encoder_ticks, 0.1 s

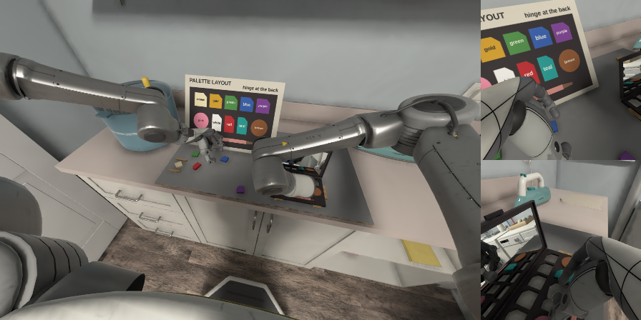R joints 87 32 -91 117 -114 115 20, 491 -108 44, 48 2 -88, 4 -100 0, 5, tips 17 36 123, 18 67 124, 7 48 70, -11 45 62. L joints 98 82 -108 123 -109 23 -106, 518 175 111, -8 -45 -89, -99 17 0, 24, tips 15 -22 122, 17 -79 124, 7 -47 80, -11 -43 71. Torso joints 726. Base. Head 11 47. Camera 134 19 524, 67 13 -73, 19 -98 0
3040,2409,1014,3379,749,3361,2271,5,17,36,123,18,67,124,7,48,70,-11,45,62,3162,2982,816,3448,803,2307,846,24,15,-22,122,17,-79,124,7,-47,80,-11,-43,71,726,0,0,2048,2175,2580

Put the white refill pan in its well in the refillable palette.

3053,2381,999,3344,777,3349,2292,0,17,41,121,19,62,122,7,48,71,-11,45,62,3162,2982,817,3448,803,2308,847,25,15,-22,122,17,-78,124,7,-47,80,-11,-43,71,726,0,0,2048,2175,2580
